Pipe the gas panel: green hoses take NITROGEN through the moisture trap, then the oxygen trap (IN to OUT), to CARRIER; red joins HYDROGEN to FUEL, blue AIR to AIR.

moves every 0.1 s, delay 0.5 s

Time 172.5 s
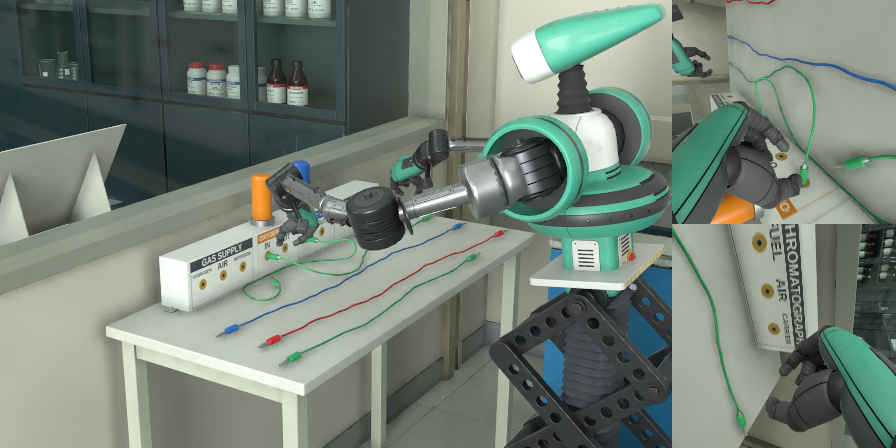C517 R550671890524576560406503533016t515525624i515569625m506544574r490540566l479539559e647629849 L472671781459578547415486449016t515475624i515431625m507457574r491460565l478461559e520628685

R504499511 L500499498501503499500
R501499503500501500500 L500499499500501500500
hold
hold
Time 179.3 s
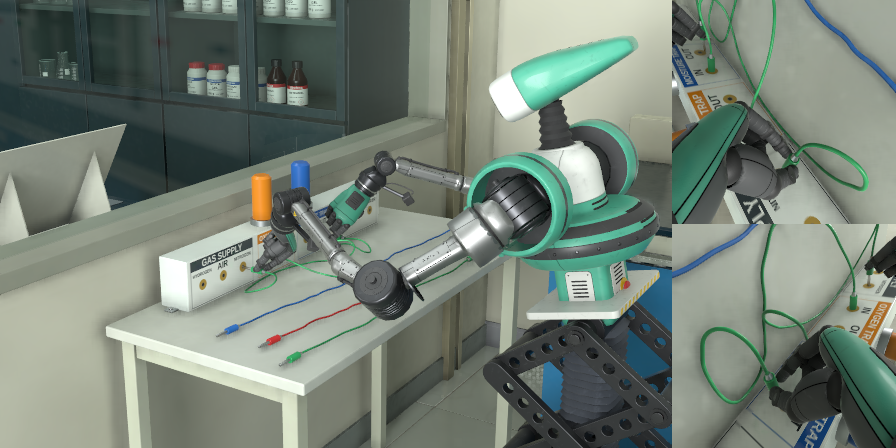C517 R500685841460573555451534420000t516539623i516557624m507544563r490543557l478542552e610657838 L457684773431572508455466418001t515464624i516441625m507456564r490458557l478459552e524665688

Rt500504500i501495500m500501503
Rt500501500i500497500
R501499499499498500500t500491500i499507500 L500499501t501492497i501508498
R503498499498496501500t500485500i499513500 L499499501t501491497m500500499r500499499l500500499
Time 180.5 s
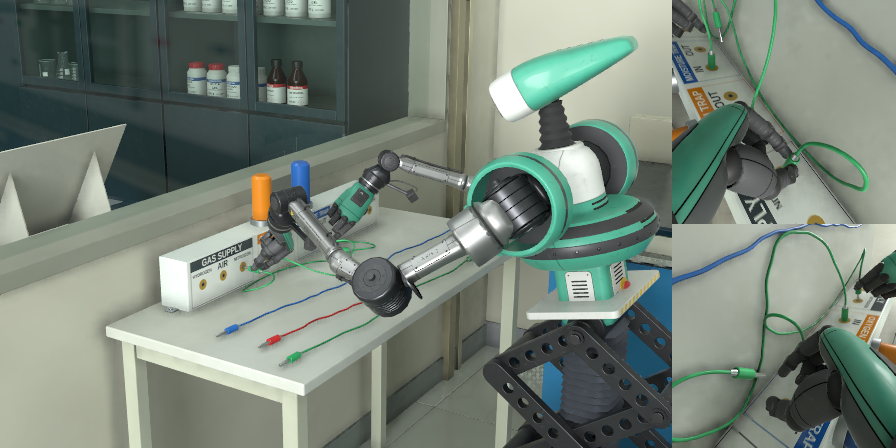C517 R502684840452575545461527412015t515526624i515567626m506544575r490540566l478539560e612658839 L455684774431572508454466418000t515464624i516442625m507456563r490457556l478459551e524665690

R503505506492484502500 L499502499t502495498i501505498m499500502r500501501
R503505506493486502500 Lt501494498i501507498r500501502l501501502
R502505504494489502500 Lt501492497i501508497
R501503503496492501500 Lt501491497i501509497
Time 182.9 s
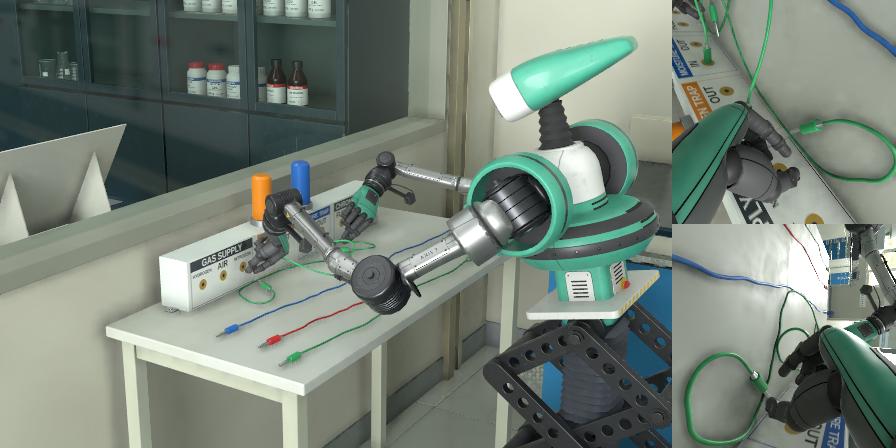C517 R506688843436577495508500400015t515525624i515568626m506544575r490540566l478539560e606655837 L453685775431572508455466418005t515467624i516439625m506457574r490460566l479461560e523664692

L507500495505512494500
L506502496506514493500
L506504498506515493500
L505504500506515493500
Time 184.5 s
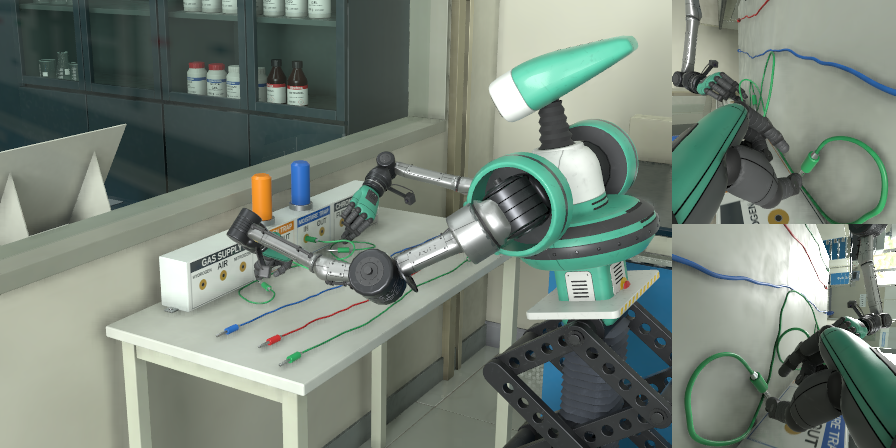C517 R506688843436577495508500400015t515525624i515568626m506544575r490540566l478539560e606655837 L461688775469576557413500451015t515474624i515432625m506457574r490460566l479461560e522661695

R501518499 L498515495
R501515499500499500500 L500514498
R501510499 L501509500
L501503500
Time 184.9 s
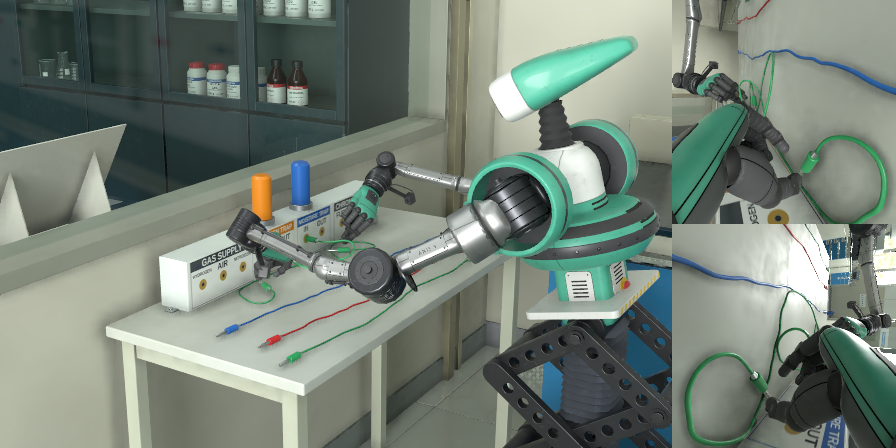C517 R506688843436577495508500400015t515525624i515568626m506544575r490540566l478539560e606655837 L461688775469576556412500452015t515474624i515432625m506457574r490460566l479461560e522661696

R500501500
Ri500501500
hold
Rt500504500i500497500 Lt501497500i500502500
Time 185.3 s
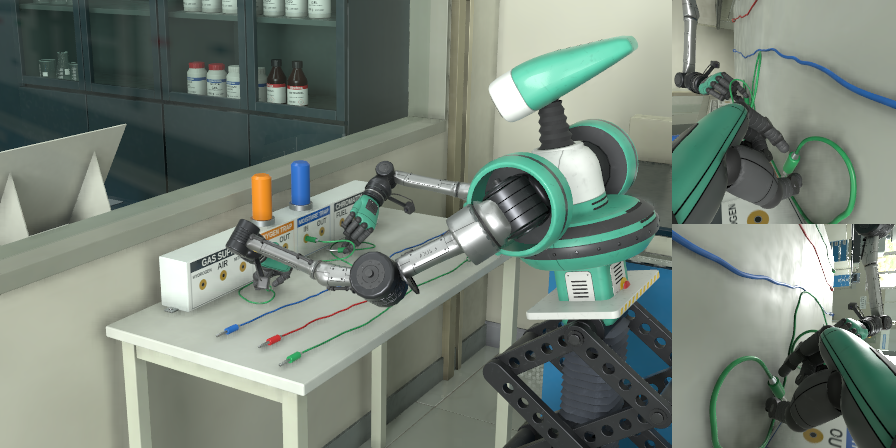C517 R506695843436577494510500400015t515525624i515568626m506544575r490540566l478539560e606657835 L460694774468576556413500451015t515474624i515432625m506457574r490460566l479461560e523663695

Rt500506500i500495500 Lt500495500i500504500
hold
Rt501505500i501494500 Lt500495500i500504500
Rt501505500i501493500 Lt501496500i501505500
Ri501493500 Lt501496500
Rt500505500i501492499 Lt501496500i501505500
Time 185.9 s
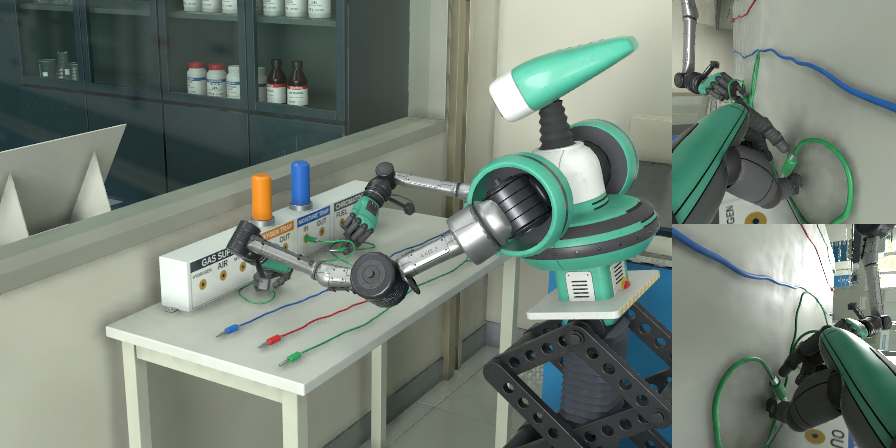C517 R506695843436577494510500400012t514528624i515567626m506544575r490540566l478539560e606657835 L460694773468576556413500451013t514473624i515433625m506457574r490460566l479461560e523663695

Rt500505500i501492499 Lt500496500i500506500
Rt500502499i501494498 Lt500496500
Rt501508497i502489496m500500498r500500499l501501498 Lt500501500
Rt502514495i503484494m500500497r500500497l501500497 Lt500494498i501507497m500500499r500500499l500499499
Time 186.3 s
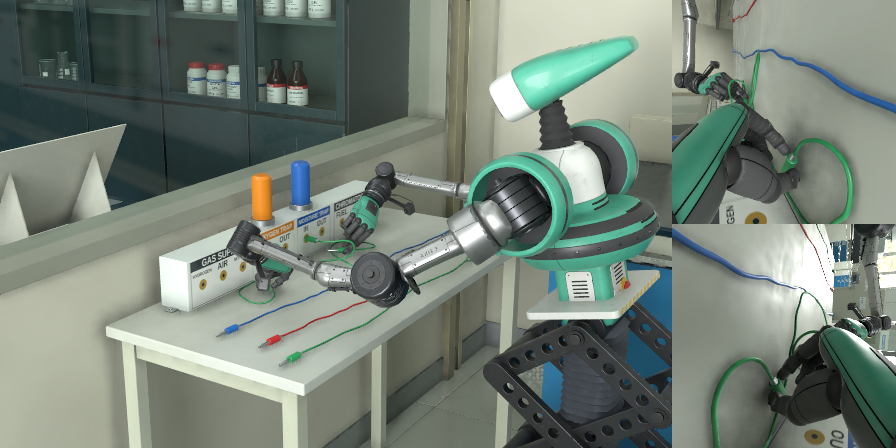C517 R506695843436576494510500400004t515534624i515561626m506544575r490540566l478539560e606657835 L461694773468576556413500451005t515467624i515437626m506457574r490460566l479461560e523663695

Rt502517494i503483494m500500497 Lt501488496i502513495m500500497r500500497l501500497
Rm500500497r500500497l501500497 Lt502483494i503516494
Rm500500497r500500497 Lm500500497r500500497l501499497
Rm500500497l501500498 Lm500500497r500500497l501499497
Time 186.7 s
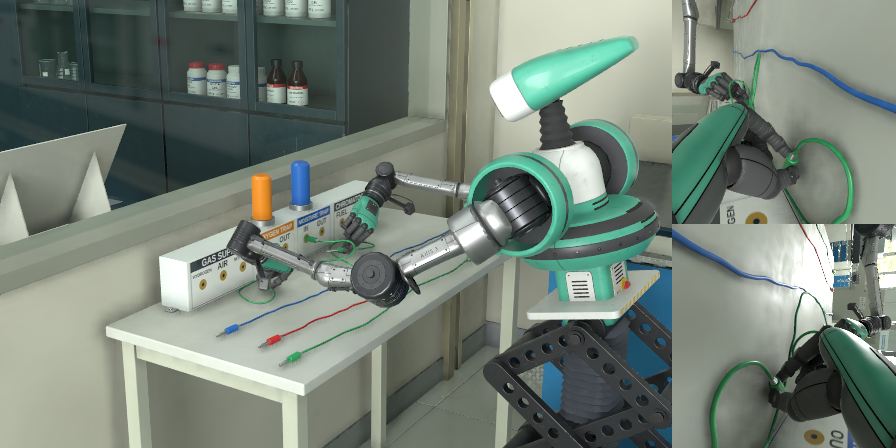C517 R506695843436576494510500400002t515534625i516559626m506544574r490540566l479539560e606657835 L461694773468576556413500451002t515465625i515440626m506457574r490460566l479461560e523663695

Rm500500497r500500497l500500498 Lm500500497r500500497
Lt502485495m500500497r500500497l500500498
R500501501m500500497r500501497l500500498 L500500500499499500500
R501497500502504499500 L501497499498497501500m500500497r500499497l500500498
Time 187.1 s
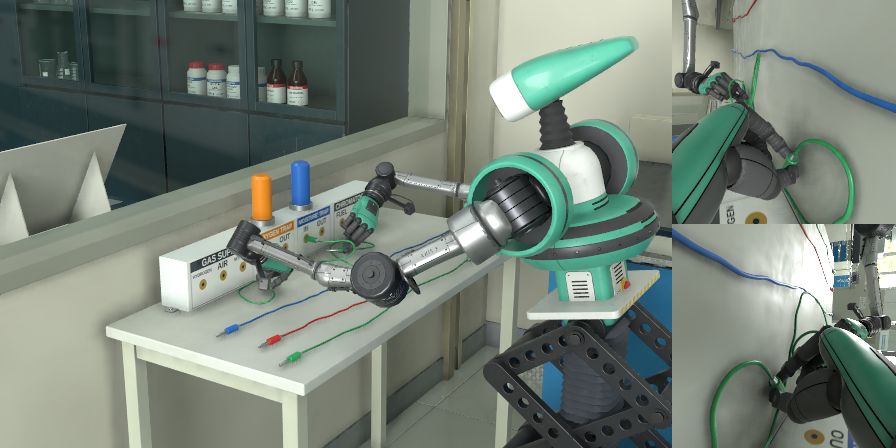C517 R506695843436576494510500400000t515536624i516558626m506544571r490540562l479539556e606657835 L461694773468576556413500451000t515464624i516441625m506456572r490460563l479461557e523663695

R502492498504508499500m500500497r500501498l500501498 L503492498497495502500t502488496i502513496m500500497l500499498
R503485496507512498500t501513496i502485495m500500497r500501498 L506485498496491505500t501492498i501508498m500500497r500499498
R502481494509516498500t501508498i502490497 L507481497495488507500t501494498i501506498m500499497r499499499l500499499
R500482492509518498500t501506498i501492497m500501498r500501499l500501499 L506482497494486508500
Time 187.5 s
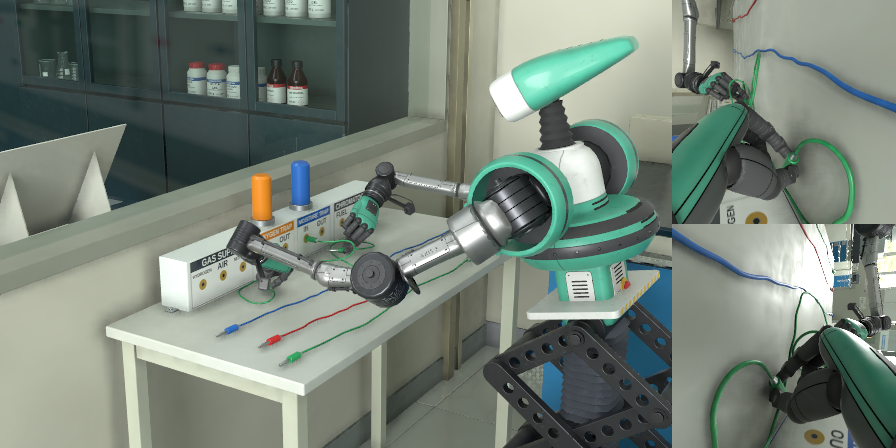C517 R506695843436576494510500400000t515536624i516558626m506544568r490540559l479539554e606657835 L461694773468576556413500451000t515464624i516441625m506456568r490460560l479460554e523663695

R498487492509519498500t501507498r500502500e514499508 L502486498493486508500m500499499r499499499
R495491492510519498500m500500501l500501500 L500491500493486508500m500500501r500499500
R494493493510519498500i501493498 L498493500494485507500
R493493493510519498500t501509497i501492498 L498493500494486507500
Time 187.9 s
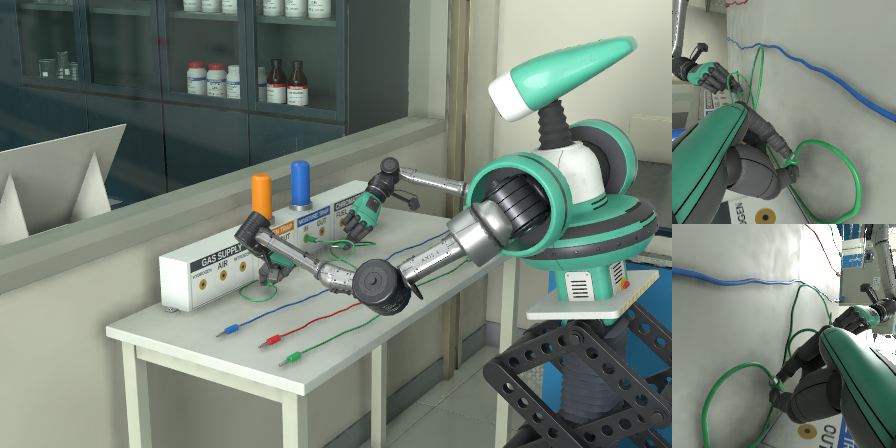C517 R507690842438578511493509401001t515535624i516558626m506544564r490541557l478540552e613660838 L462689772457578547420491441001t515465624i516441626m506456564r490459557l479459552e524666689

R494494493509518498500i501493498 L498493500494488507500
R495496494507513498500i502491497 L498495501496491506500
R497497497504509499500t500507498i501491497m500500499 L499498500497493504500
R498498499502505499500 L500499500
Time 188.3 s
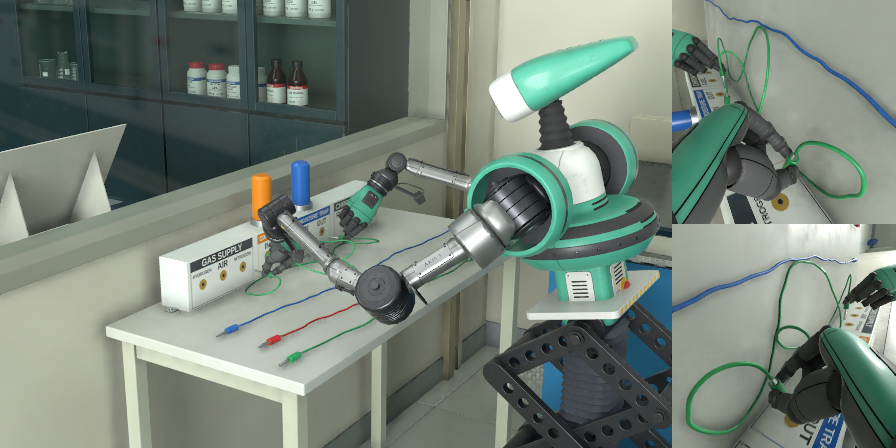C517 R506686840447576538467523408002t515534624i516558626m506545564r490543557l478541551e617659841 L462685771441576528435476427002t516465624i516441626m506455564r490458557l478459552e525667685

R500500499i501492498m501500500
R501500500501500500500m500500501
R501500500 L500500500
hold
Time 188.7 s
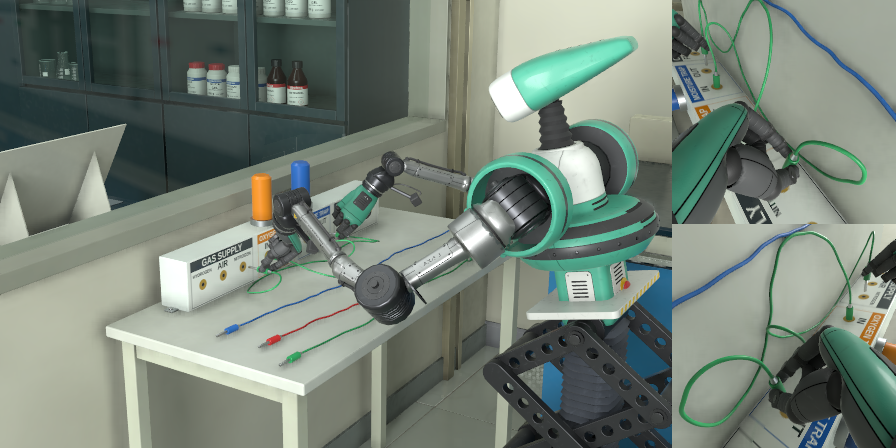C517 R504684838459572555451533420001t516535624i516558626m506545564r490543557l478541551e613658840 L460683771432572513449466421002t516465624i516441626m506455564r490458557l478459552e525666685

hold
R498500501500502501500 L498501502
R495501503500503501500 L496502503500499501500
R494501504 L495501504
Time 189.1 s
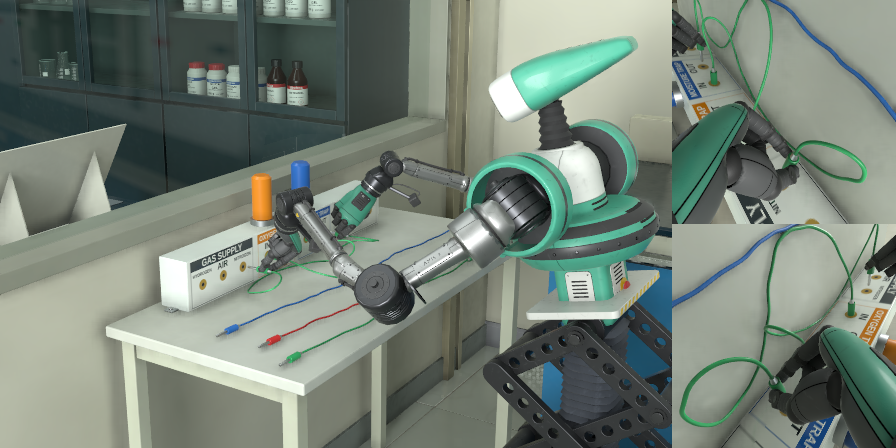C517 R504684838460572557450534421002t515535624i516559626m507545564r490543557l478541551e613658839 L460683771432572512450466421002t516465624i516441626m506455564r490458557l478459552e525666685

R494500504500501500500 L495500504
R494499504 L494500505
R494499504 L494500504
R496499503 L496500503
hold
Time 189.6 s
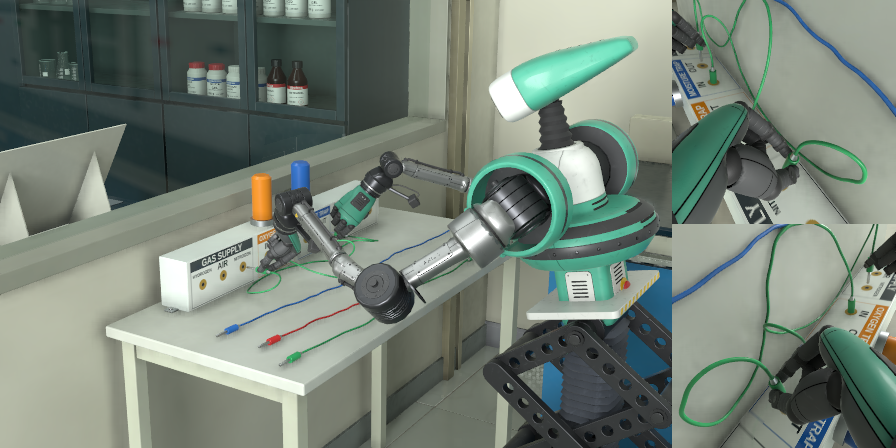C517 R503684839461572558448534422002t515535624i516559626m506545564r490543557l478541551e613658839 L459684771431572512450466420002t516465624i516441626m506455564r490458557l478459552e525666686

hold
hold
hold
R499500501 L498500501
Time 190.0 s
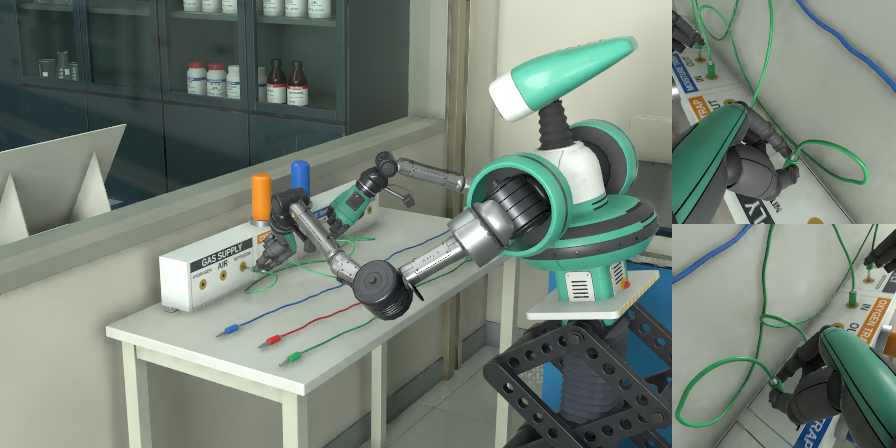C517 R500684841461572558447534422002t515535624i516559626m506545564r490543557l478541551e610657838 L457684773431572512450466420002t516465624i516441626m506455564r490458557l478459552e524665688

R497501502t501508498i501491497 L497500502
R497500502
L499500500
hold
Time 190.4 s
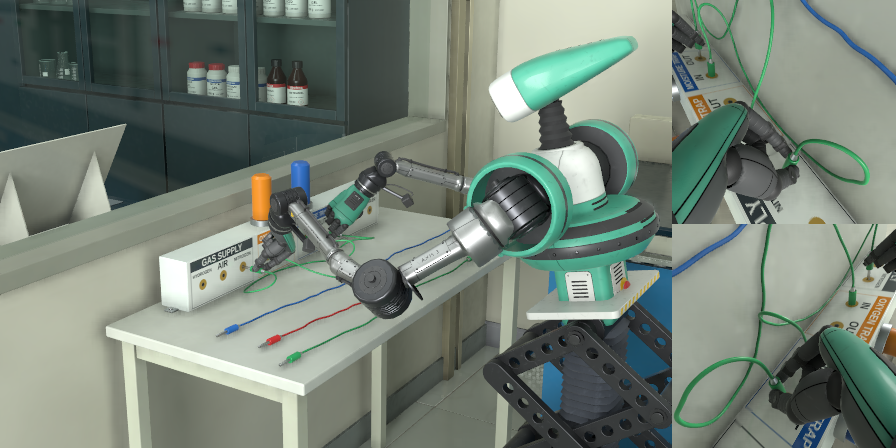C517 R500684841461572558447534422002t515535624i516559626m506545564r490543557l478541551e610657838 L456684773431572512450466420002t516465624i516441626m506455564r490458557l478459552e524665689

hold
hold
R500500501t501509497m500500499 L499500500t501492498i500508498m500500499r500499499
R499500501t501510497 L498500501t502491497
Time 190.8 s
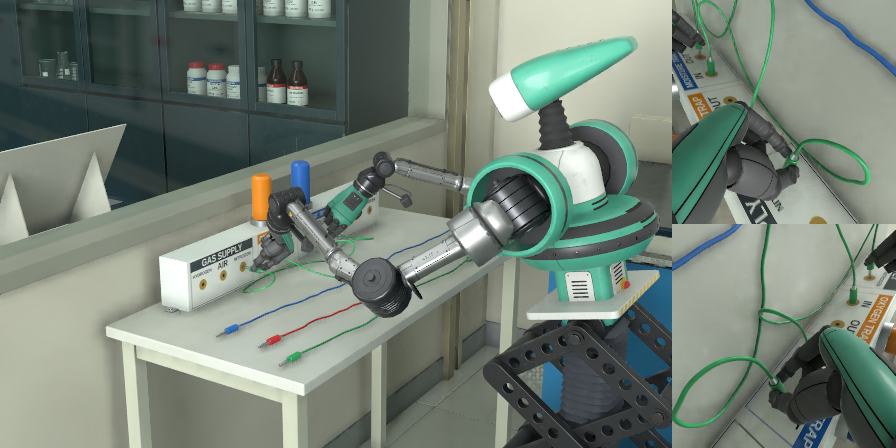C517 R499685842461572558447534422002t515535624i516558626m506545564r490543557l478541551e609657838 L455684774431572512450466420002t516465624i516441626m506455564r490458557l478459552e524665689

R498500502i501491497r500500499 L498500501i501509497l500499499
R497500502m500500499 L498500501t501490497i501510497m500500499
Rt501511497i502489497 L498501501t501489497i502512496
Rt501513496i502488496 Lt501486495i502513495
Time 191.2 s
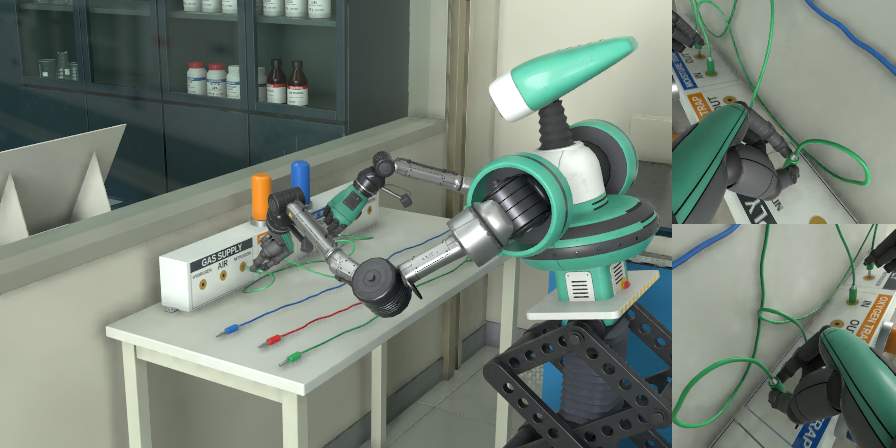C517 R499685842461572558447534422002t515535624i516558626m506545564r490543557l478541551e609657838 L455684774431572512450466420002t516465624i516441626m506455564r490458557l478459552e524665690

Rt501515495i502486495 L498500501t501484494i502515494
Rt501516494i503483493 Lt501482494i503517494r500500499
Rt502521492i504479491 Lt502479492i504521492
R498500502t502524490i504477490 L497500501t502478491i504522491
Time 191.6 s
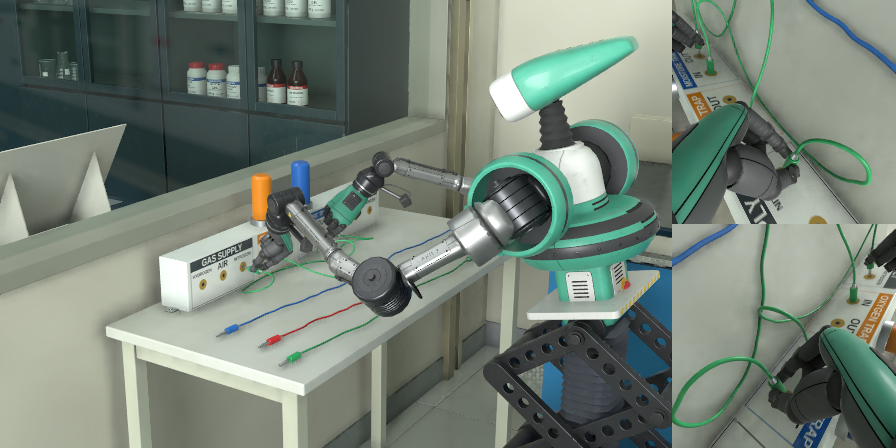C517 R498685842461572558447534422001t516535624i516558626m507545563r490543556l478541551e608657837 L455684774431572512450466420001t516464624i516441626m506455563r490457556l478458551e523664690

R497500502i503476489 L496501502i503523490
R497500502i502476489
R496501503 L496501502
L494501503
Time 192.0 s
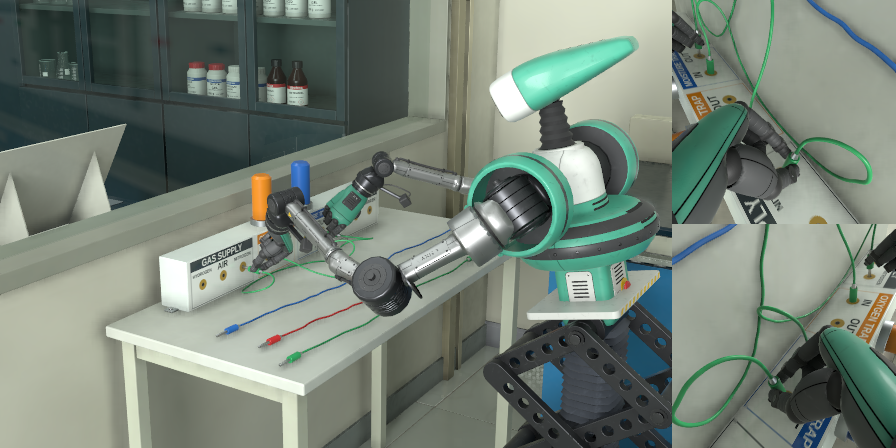C517 R498685842461572558447534422001t516535624i516558626m507545563r490543556l478541551e608657837 L455684774431572512450466420000t517464624i516441625m506455563r490457556l478458551e523664690

R495501503 L494501503
hold
Lt498479491
hold
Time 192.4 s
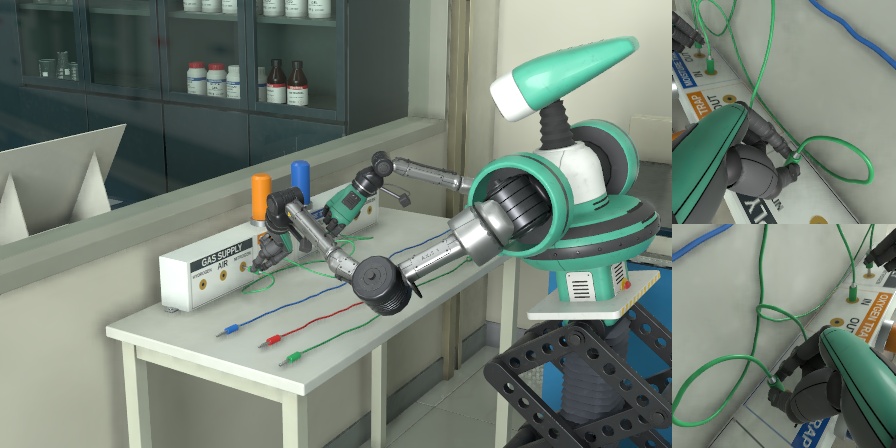C517 R498684842461572558447534422000t517536624i517558626m507545563r490543556l478541551e608657837 L455684774431572512450466420000t518463624i516442625m506455563r490457556l478458551e523664691

hold
R498501502
hold
L496501501
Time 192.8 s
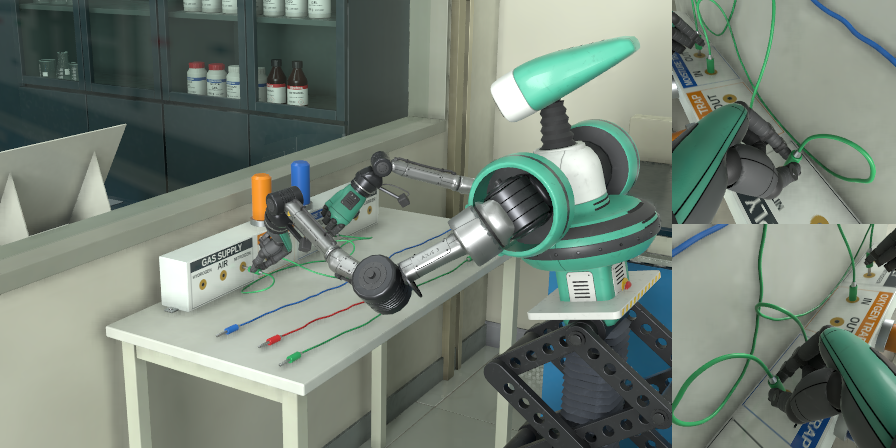C517 R497685843461572558447534422000t516536624i517558626m507545563r490543556l478541551e607656837 L454684775431572512450466420000t519463624i516442625m506455563r490457556l478458551e523664691

R497500503 L497500501
L497499501
L497499501
L497499501t497479491i504523490
L497499501
R498501502
hold
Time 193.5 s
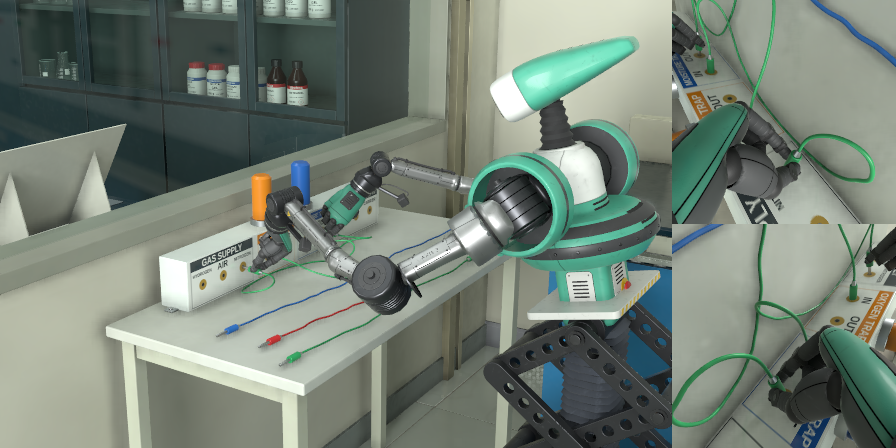C517 R497685843461572558447534422000t516536624i516558626m507545563r490543556l478541551e607656837 L454684775431572512450466420000t518463624i516442625m506455563r490457556l478458551e523664691

hold
L498500501
L498499501
L498498501
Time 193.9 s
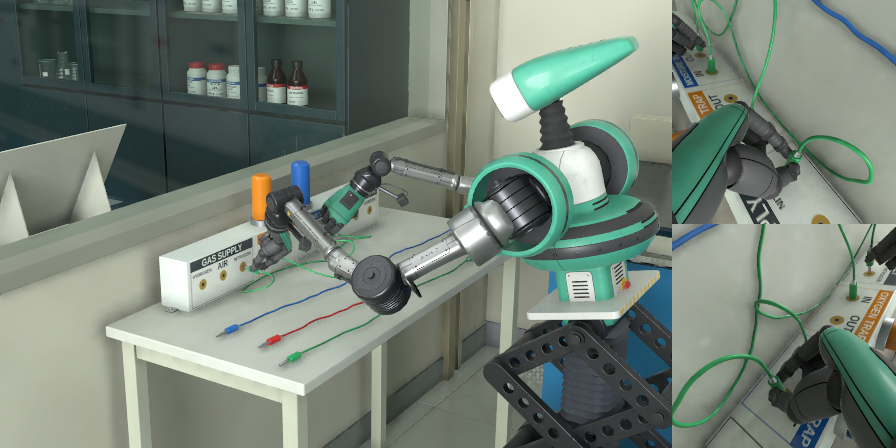C517 R497685843461572558447534422000t516536624i517558626m507545563r490543556l478541551e607656837 L454683775431572512450466420000t517462623i518442626m506455563r490457556l478458551e523664691

L498498502
hold
L497499502
Lt501481492
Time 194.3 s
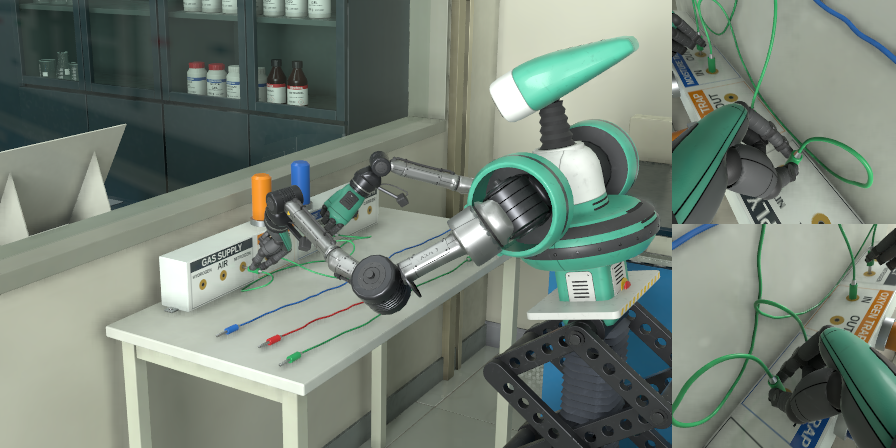C517 R497685843461572558447534422000t516536624i517558626m507545563r490543556l478541551e607656837 L454683774431572512451466420000t516462623i518442626m506455563r490457556l478458551e523664691

hold
hold
L497500502
L497501503
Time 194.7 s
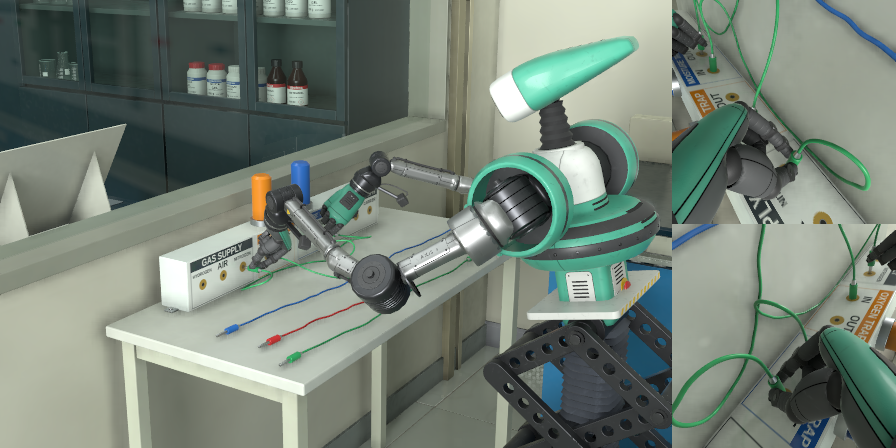C517 R497685843461572558447534422000t516536624i517558626m507545563r490543556l478541551e607656837 L454683775431572512451466420000t515462623i519442626m506455563r490457556l478458551e523663691

Lt502481492
L496500503
hold
hold
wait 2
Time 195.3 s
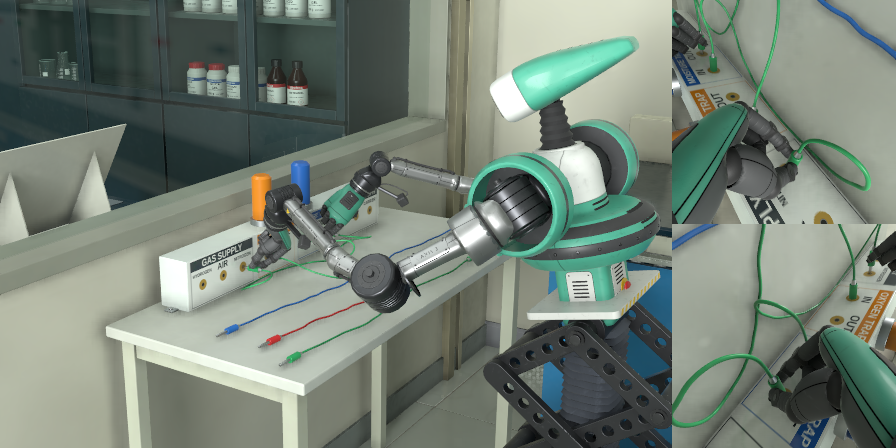C517 R497685843461572558447534422000t516536624i517558626m507545563r490543556l478541551e607656837 L454683775431572512450466420000t515462623i519442626m506455563r490457556l478458551e523663692

L497500502t503481492
L496500503
hold
hold
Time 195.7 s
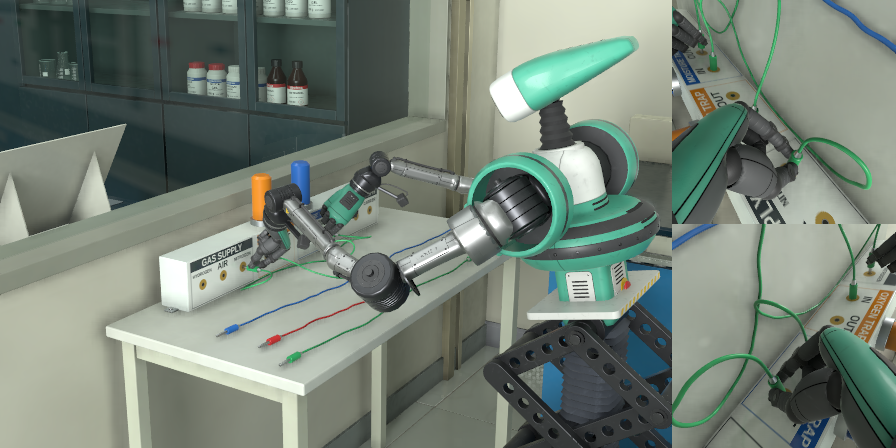C517 R497685843461572558447534422000t516536624i517558626m507545563r490543556l478541551e607656837 L453683775431572512450466420000t516462623i519442626m506455563r490457556l478458551e523663692

hold
R500500501t501512496i502488496 L500500500t501490497i500512496
R503501499t500501500i500499500 L502501498t499500500i500500501
R509502495500498500500t500499500i500501500 L508504492t500501500i500499500
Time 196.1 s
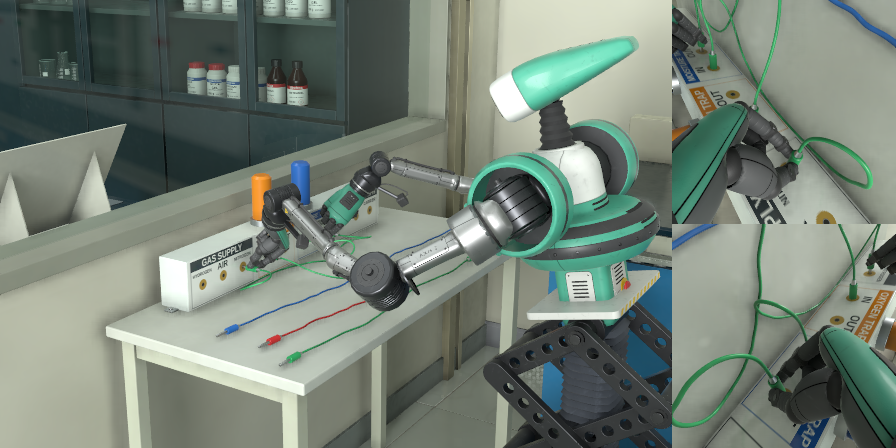C517 R497685843461572558447534422000t516536624i517558626m507545563r490543556l478541551e607656837 L453683776431572512450466420000t517462623i519442626m506455563r490457556l478458551e522663693

R515503492499497499500t500498500i499501500 L514507487500501499500t501501500i501499500
R513502493t501498499i500502499 L512506489t501502500i500499499
R505500497500499500500t501498500 L506503495
R500500500t500499500i500503500m500500503r500499502l500499501 Lt500502500m500501503r500502502l500501502
Rt499499500i499502500m500499504r500498506l501497503 Li498499500m500501507r500501504l500501503
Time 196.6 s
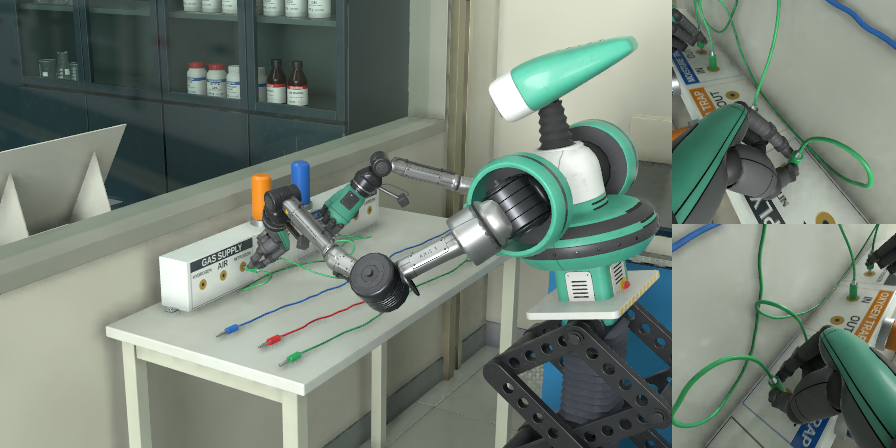C517 R497685843461571558447534422002t515535624i517559626m507545563r490543556l478541551e608656837 L453683775431571512451466420000t516463624i518441627m506455563r490457556l478458551e523663692

Rt499500500m500499508r500499505l501498505 Lt499502501m500502507r500503505l501502506
Ri499500500r500499503 Lt499502501i498499500m500500506r500501506l500501504
Rr500500502 Lm500500502
R500499499i500499500m500500502r500500502l500500502 Lm500500502r500500504l500500502
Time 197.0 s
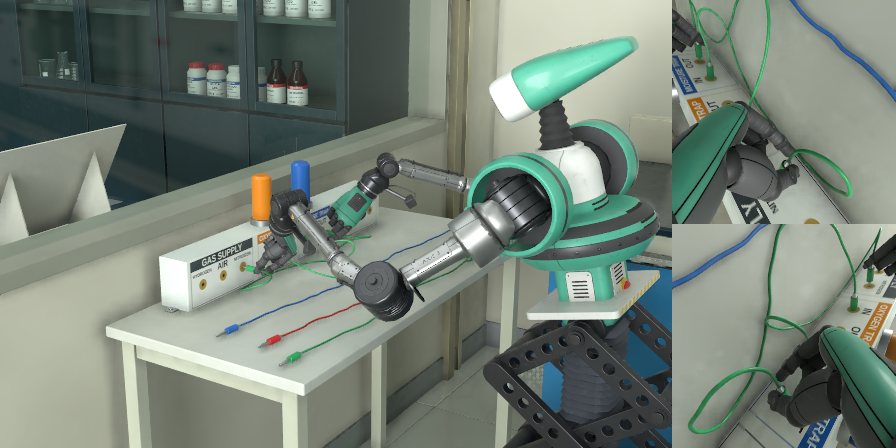C517 R501686841459572556450534421006t516532624i516561626m507545563r490543556l478541552e611658838 L457685772432572513450466421003t516465624i518439626m506456563r490457556l478458551e524666687

Rm500500502r500500502 Li499500500m500500502
R501499500m500500502r500500502l500500502 Lr500500502
R501499500m500500502r500500502 Lm500500502l501500501
Rl500500502 Lm500499502r500500501
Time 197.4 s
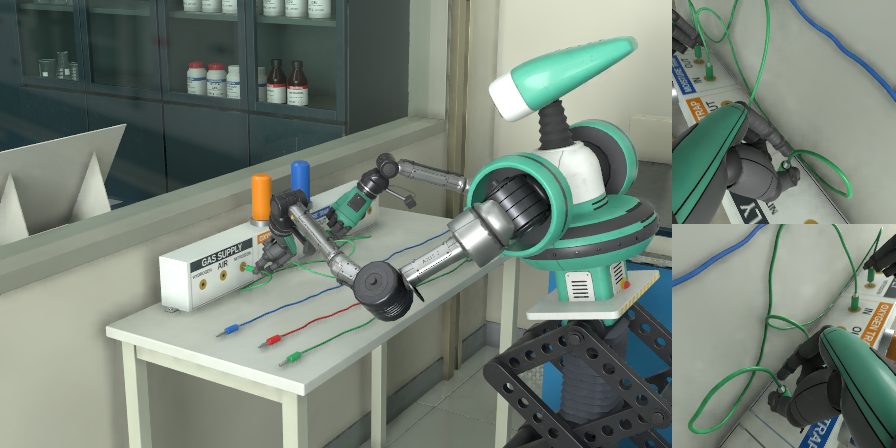C517 R501686841459572556450534421006t515532624i515563626m507543571r490541561l479539556e611658838 L457685772432572512450466421005t515467624i516439626m507457571r490460562l478460556e524666687

R500500500t500504500i501494500r500499502 Lt500494500i501506500l501501502
R499500501 L499500500
R498500501i501494500 L498500501t500494500i501507500
Rt499504500i500494499 Lt500494500i501507500
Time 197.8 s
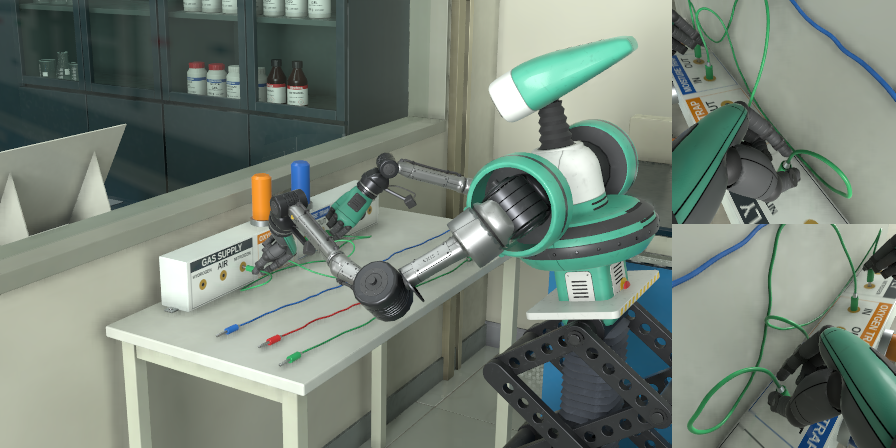C517 R501685841459572556450534421005t515532624i516562626m507543573r490541565l478539559e611658838 L457685772432572512449466421005t515468625i515438626m507457573r490460565l479460558e524666687

R497500502i500494499 L497499502t500498499i500503499
R494500505t500502499i500496498 L494499504t500494497i501507497m500500499r500500499l500500499
R491499507t500507497i501492497m500500498r500500498l501500498 L491500506t500485495i502516495m500500497r500500497l500500497
R489500508t500513495i502488495m500500497r500500497 L488500507t500478493i503519493
R488501510t500515495i503485494m500500497l501501497 L486500508500500501500t500478493m500500497r500500497l501500497
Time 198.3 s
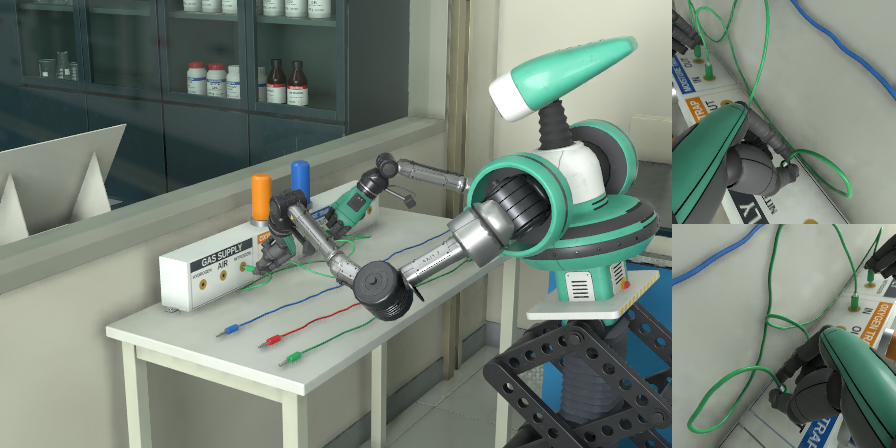C517 R501686841460572556450534421000t515536624i517556626m507543574r490540566l478539560e611658838 L457685772432572512449466421000t515463625i516444626m507456575r490460566l479461560e524665688

R487501511m500500497r500500497 L484500509m500500497r500500497l501499497
R487501511m500500497r500500497l501500497 L484501508m500500497r500500497
R489501509m500500497l500500498 L488501507
R490501509m500500497r500500497l500500498 L488500506m500500497r500500497l500500498
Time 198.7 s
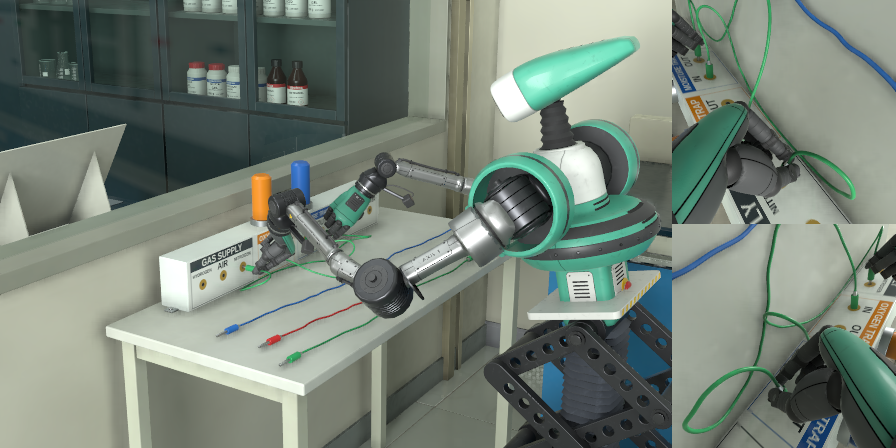C517 R500685841460572556450534420000t517536624i516554625m507543574r490540566l478539559e609657837 L456685773432573512449466421000t517464625i517448626m507456573r490460565l479461559e524665689

Rm500500497r500500497l500500498
hold
Rm500500497r499501498l500501498 Lm500500497r499499498l500499498
hold
